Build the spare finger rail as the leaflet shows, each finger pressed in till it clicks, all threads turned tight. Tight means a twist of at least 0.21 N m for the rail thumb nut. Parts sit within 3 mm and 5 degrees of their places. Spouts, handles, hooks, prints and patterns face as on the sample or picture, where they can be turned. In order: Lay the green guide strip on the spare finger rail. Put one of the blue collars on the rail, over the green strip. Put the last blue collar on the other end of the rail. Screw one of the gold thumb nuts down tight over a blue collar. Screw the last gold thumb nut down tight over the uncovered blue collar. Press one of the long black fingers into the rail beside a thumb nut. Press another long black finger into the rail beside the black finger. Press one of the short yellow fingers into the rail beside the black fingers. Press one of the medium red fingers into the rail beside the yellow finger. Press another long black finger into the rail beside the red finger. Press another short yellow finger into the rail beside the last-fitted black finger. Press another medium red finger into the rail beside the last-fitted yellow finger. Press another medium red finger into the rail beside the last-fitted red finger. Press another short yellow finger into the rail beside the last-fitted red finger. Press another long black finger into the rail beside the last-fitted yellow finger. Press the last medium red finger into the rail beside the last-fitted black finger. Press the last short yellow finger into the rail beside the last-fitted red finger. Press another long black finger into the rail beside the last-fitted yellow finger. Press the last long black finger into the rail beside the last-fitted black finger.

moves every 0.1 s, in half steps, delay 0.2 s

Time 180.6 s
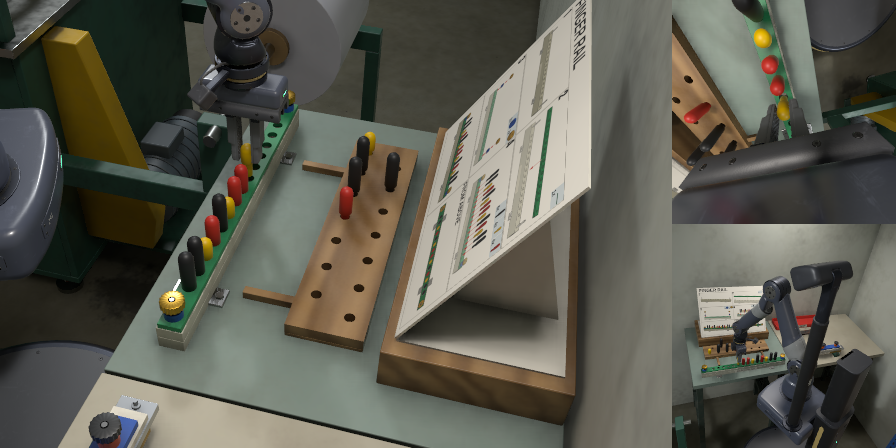C542 R477670468500600500403500525018e434539453

R500528500
R500530500
R500530498
R500532498
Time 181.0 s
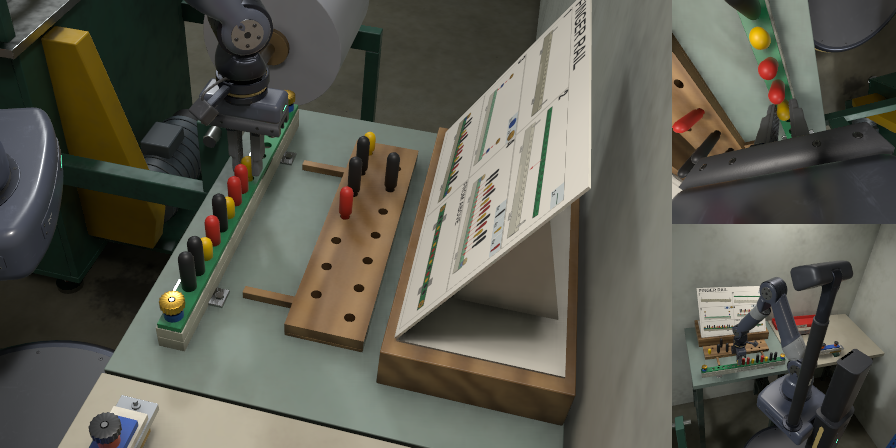C542 R477675468500600500403500525018e438542454

R500526498
hold
R500518498
R500512498
R500504498
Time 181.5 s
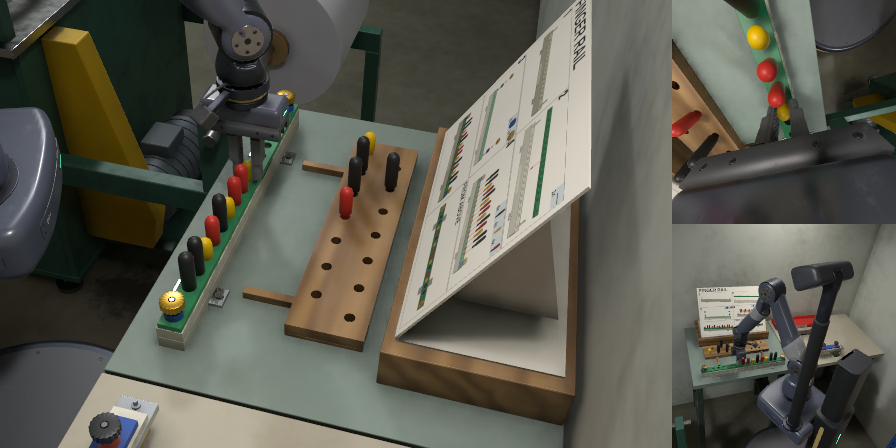C542 R477677468500600500403500525018e440543455

R500498498
R500496498
hold
hold
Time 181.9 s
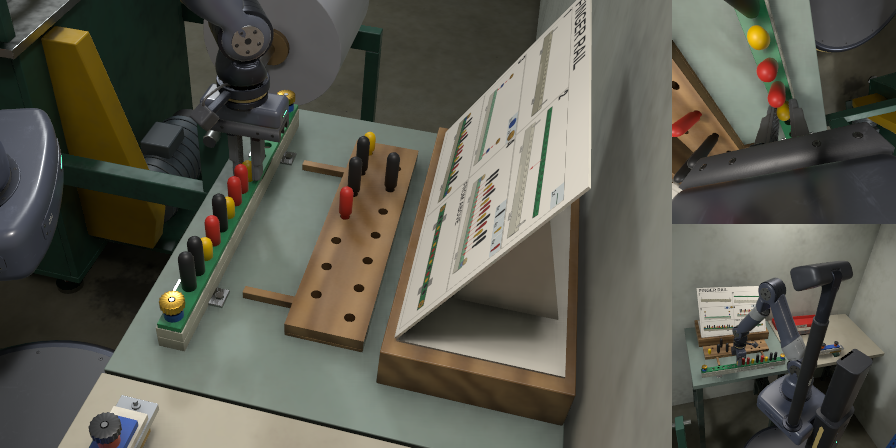C542 R477677468500600500403500525018e440543454

R500496500500500500515
hold
hold
R498498499
R498492499
